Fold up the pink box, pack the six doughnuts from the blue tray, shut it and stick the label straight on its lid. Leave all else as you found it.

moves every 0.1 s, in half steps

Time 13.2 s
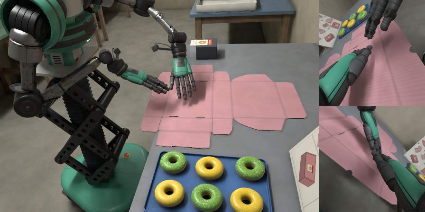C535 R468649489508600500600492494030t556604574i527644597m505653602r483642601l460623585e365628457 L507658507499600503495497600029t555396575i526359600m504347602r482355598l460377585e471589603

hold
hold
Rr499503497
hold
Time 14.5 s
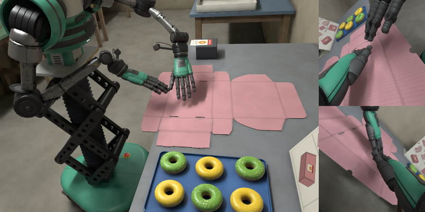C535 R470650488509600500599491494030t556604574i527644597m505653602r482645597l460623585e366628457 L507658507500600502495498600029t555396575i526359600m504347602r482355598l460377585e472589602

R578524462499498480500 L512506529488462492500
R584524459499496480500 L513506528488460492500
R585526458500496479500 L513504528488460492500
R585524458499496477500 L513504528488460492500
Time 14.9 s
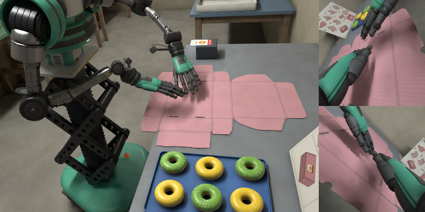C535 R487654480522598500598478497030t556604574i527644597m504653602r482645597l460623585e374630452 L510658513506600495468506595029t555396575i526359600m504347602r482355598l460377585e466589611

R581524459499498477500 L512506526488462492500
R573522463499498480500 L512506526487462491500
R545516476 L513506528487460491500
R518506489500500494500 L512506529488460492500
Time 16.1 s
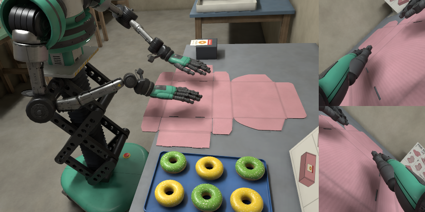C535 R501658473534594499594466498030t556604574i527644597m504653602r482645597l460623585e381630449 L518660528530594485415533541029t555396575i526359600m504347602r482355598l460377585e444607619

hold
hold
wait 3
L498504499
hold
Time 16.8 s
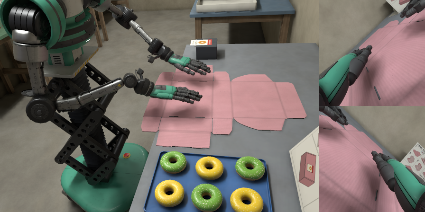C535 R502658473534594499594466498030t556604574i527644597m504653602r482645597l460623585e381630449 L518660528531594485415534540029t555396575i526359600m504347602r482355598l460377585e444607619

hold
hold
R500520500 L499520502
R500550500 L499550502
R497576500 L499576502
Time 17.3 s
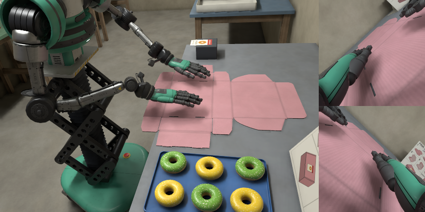C535 R502664473534594499594466498030t556604574i527644597m504653602r482645597l460623585e381630450 L518666528530594486415534540029t555396575i526358600m504347602r482355598l460377585e443608618

R497584500 L500582500
R496578499 L500576500
R497564500 L499564502
R496548499i500501499 L496550502502498501500i500500499
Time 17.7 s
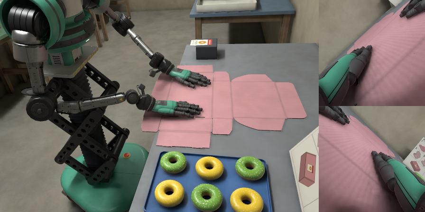C535 R501676473537593499593463498033t556604574i527647593m504657597r482647594l460623585e380631453 L518677528533593484416537540033t555396574i526354594m504343597r482352594l460376584e439614613

Ri500499501 L496536502i500504504
R497526500 L497526503t501500500i501505505m500503504l501501502
Rt500499502i500497504 L497522503i501505505m500504505r501504505l501502503
R490522499i500496504m500495507l501498502 L487522502t500500501i501506506m500505506r501505506
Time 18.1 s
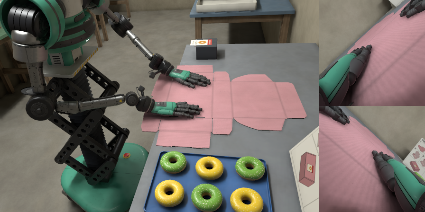C535 R501676473538592499592462498033t555605573i527647592m504658596r482648593l460624584e379631455 L518678528535592484416538539032t555395574i527354594m504343597r482352594l460376584e438615612

R474522499499498510500t500498503i500496505m500494507r501496505l501498503 L470522503505498510500t500501501i501506506m500505507l500501501
R453522499499496510500t501498503i500496505m500494508r501495506 L445522505505496510500i501507506m500506507r500506507
R431520500499494510500t501498502i501495505m501494508r501495506 L421520505505496510500t501501501m501506508
R426518499t501498502i501494506m501493508r501495506l500499501 L415518505505496510500t500500501i501506504m501507508r501507508l500502502
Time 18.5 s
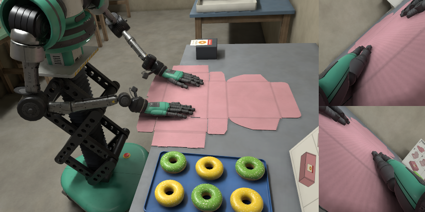C535 R493676473538592500592462501032t555604574i526646594m504657598r482647595l461623585e372629453 L508677528535593485415538538032t555396574i527355594m504343598r482353594l460376584e433616615

R438518498501496511500i501494505r501495506 L429516504503496508500t501500501i501504502m501508509r501507508
R459518498r500495507l500499501 L454516504i501503502r501508508
R479520500t500500501i501496503m500492508 L476516503t501501500i501504504m501508508r501508508l501502502
R492520501499500510500i500496502m500491509r500495506l500499500 Lt501500500i500504505r501508508
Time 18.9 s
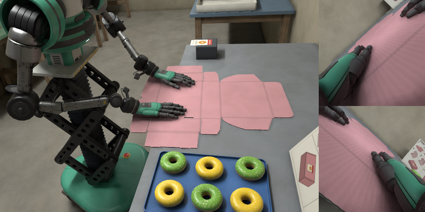C535 R486676473538592501592462502032t556603575i527645594m505655599r483646596l461622586e365626451 L501677528535593486415538536031t556396575i527357594m504345599r482354596l460378585e427617617

Ri500496504m500490510r500492508l499500500 Li500504505m501508509
Rt501500500i500496505m500491509r500492508 Lt500499500i500504505m501507508r501508508
R493516499t502499499i500496505m500491509r500494506 L493514502i500504505m501508509r501508509
R493496499t501500499i500496505m500491509 L494490500505502510500t500500499i500504506m501509509
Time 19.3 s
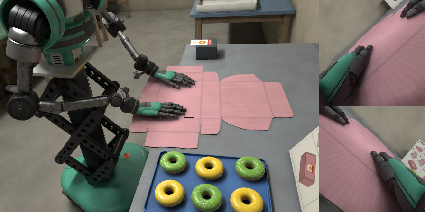C535 R486675473538592501592462502031t558603575i527644595m504654600r482645597l460623586e365626451 L501677529535593486415537536030t556396575i527357596m504346601r482355597l461378586e427616617

R492470503t497501499i500499502m500492509 L495464496505506510500t499500500m501509509r501508509
R483448517501502514500t494503500i500499502 L502454486508518509500i500504505l499499499
R474436533501504517500t500501500m500495505r499500500 L508456475509530511500i499498499m500501501r500499500
R461438548500508521500i500501500m500504496r500504496 L511468470512538511500i499496497m499495496r500494494
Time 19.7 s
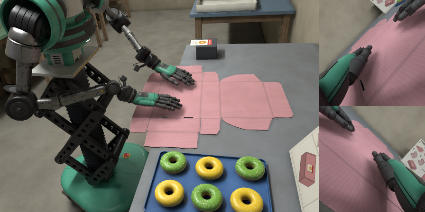C535 R482665477530596500596470500025t555604574i527642598m504646609r482641602l460623586e363626450 L501668525527595487419530550025t555396575i527359600m505353608r483360603l460378586e433612620

R451444558500508524500t501500500i500501499m500507494 L512480468512540511500i500496496m499494494
R447448563502508525500m500506494r500503497e496506547 L512486468513540509500m500495495r500499498
R447450563502508525500t499500500m500502497e510508525 L512486468513540509500r500500499
R451454558501508523500t501500500e522510514 L511488467511540509500r499496495
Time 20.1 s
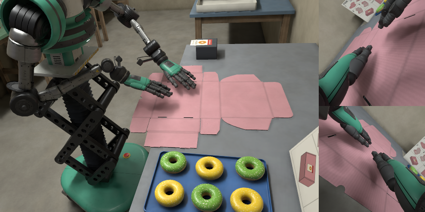C535 R471654490513599500599487495028t555604574i527643597m504651606r482645598l460623586e362627458 L503665519518598490435519573030t555396575i527357597m505347602r483361604l460378585e447605619

R458458548501508520500t501500500m500499500e529510504 L512488465511540509500
R474476530499504513500m500503496e523508501 L512488465511540509500
Re514504499 L512486465512540508500
R499502502500500503500t501499500 L511488467513538509500
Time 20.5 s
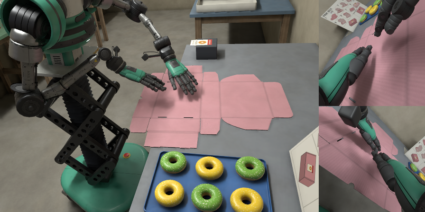C535 R466650495506600499599494492028t556604574i527643597m504650607r482645598l460623586e366628459 L505662512510599494457510590030t555396575i527356597m505346602r483358602l460378585e459597614

Rt501500500 L511490467512538511500
Rt499500500 L511490467512538511500
L511490467511538509500
Rm500499500 L511488467512538508500
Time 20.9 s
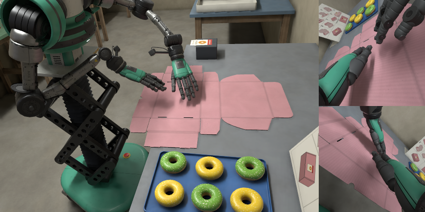C535 R466649495506600500600494492028t555604574i527643597m504650606r482645598l460623586e366628459 L508660505502600501481500598030t555396575i527356597m505346602r483358602l460378585e469592604

Rm500503496 L511488470510536506500
Rm500504495 L507492480506524505500
hold
hold
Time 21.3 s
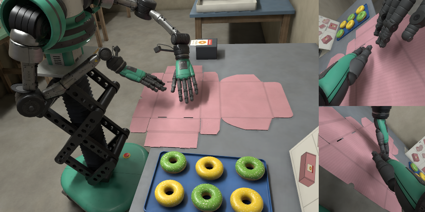C535 R466649495506600500600494492028t555604574i527643597m504650606r482645598l460623586e366628459 L509658502499600505495495600030t555396575i527356597m505346602r483358601l460378585e473591596

hold
hold
R524512473499496492500 L496504510495486496500e494494524
R548520446500490484500 L493504523492472493500
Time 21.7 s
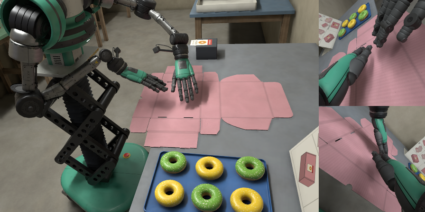C535 R469651492509600500599491494028t555604574i527643597m504650606r482645598l460623586e366628457 L508658504501600503489497599030t555396575i527356597m505346602r483358601l460378585e472590598

R563524428500488479500 L491504532490466494500
R565524426500488479500 L489504530490464494500
R566526422499486477500 L489504530488464492500
R567526421500486476500 L489504530488464492500
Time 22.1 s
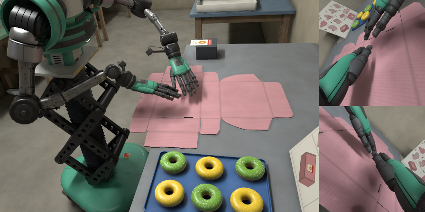C535 R482655477523597501597477503028t555604574i527643597m504650606r482645598l460623586e369626444 L507658510506600496465506593030t555396575i527356597m505346602r483358601l460378585e467591609

R565524424500488476500 L489506530488464492500
R557522433500490479500 L489504530490464494500
R536514457501494487500 L489504530490464494500
L489504530489464491500
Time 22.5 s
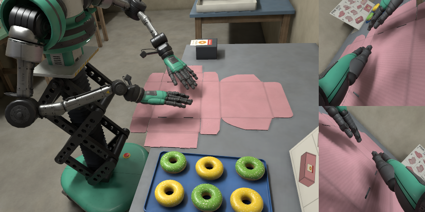C535 R492659466534594503594466509028t555604574i527643597m504650606r482645598l460623586e373623434 L505659515513599491443515581030t555396575i527356597m505346602r483358601l460378585e458596617

L489506530489464491500
L491504532489464491500
R500502500 L492504530490464494500
L491506529490464494500e460518515
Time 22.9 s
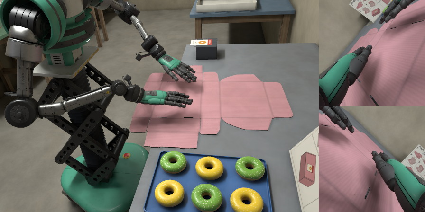C535 R492658466534594503594466508028t555604574i527643597m504650606r482645598l460623586e373623434 L503659522521597488426524563030t555396575i527356597m505346602r483358601l460378585e448601622

L491506529491464492500
L491504529489464491500
L491506529489464491500
L490504526491468492500
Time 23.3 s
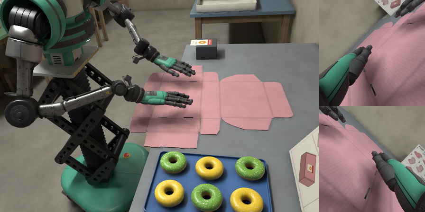C535 R492658466534594503594466508028t555604574i527643597m504650606r482645598l460623586e373623434 L501660528530594487415533540030t555396575i527356597m505346602r483358601l460378585e440605623

L494504516495480496500
L498502506498492499500
hold
hold
hold
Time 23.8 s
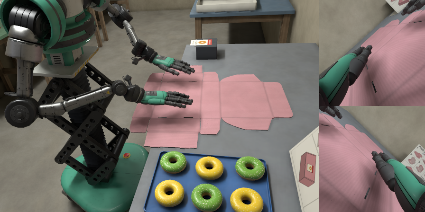C535 R492658466534594503594466508028t555604574i527643597m504650606r482645598l460623586e373623434 L501660529532594487413534534030t555396575i527356597m505346602r483358601l460378585e437607623

R500520500 L500520500
R500550500 L500550500
R498576499500498500500m500499500 L499576502
R497584500m500503496 L497584500
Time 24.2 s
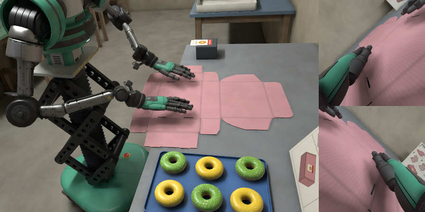C535 R492667466534594503594466509028t555604574i527643597m504649607r482645598l460623586e373624435 L501668529532594488413534535030t555396575i527356597m505346602r483358601l460378585e435609622

R497576500m500504495 L497578500
R496564499 L497564500
R496550499m500501498 L497550503
R498532499i500499502m501496504r501500500 L499536502m500502503
